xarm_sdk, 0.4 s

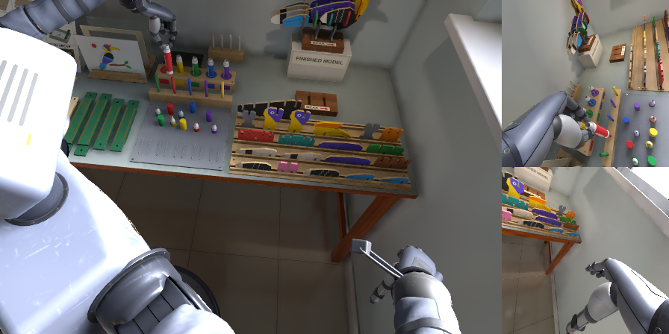R 437 -427 995, 0 0 -100, 100 0 0, 96, tips 15 -12 123, 21 106 124, 4 106 125, -13 107 122, -28 104 102. L 549 426 1017, -7 -10 -99, -99 15 5, 2, tips 15 -33 124, 16 -56 125, 7 -45 63, -10 -42 56, -22 -41 51. Base. Camera 79 -320 1649, 44 34 -83, 69 -72 6
right.set_servo_cartesian([436.6, -426.8, 994.8, 180.0, 0.0, 90.1])
right.set_gripper_position(850)
right.move_thumb(14.9, -12.0, 123.1)
right.move_index(21.1, 105.6, 124.2)
right.move_middle(3.9, 106.3, 125.3)
right.move_ring(-12.6, 106.7, 121.6)
right.move_little(-28.2, 104.3, 102.2)
left.set_servo_cartesian([549.3, 425.9, 1017.1, 177.1, -6.1, -98.2])
left.set_gripper_position(21)
left.move_thumb(15.1, -33.2, 124.2)
left.move_index(16.1, -56.2, 125.0)
left.move_middle(6.8, -44.9, 62.7)
left.move_ring(-10.2, -42.3, 56.4)
left.move_little(-21.7, -41.4, 51.3)
base.move(0.0, 0.0, 0.0)

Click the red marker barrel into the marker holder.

right.set_servo_cartesian([436.5, -427.0, 994.3, 180.0, -0.1, 90.1])
left.set_servo_cartesian([590.1, 515.0, 990.8, 180.7, 1.7, -83.9])
left.set_gripper_position(0)
left.move_thumb(16.1, -46.0, 120.4)
left.move_index(18.0, -43.8, 120.5)
left.move_middle(6.7, -44.4, 62.8)
left.move_ring(-10.5, -42.2, 56.6)
left.move_little(-21.3, -41.3, 51.3)
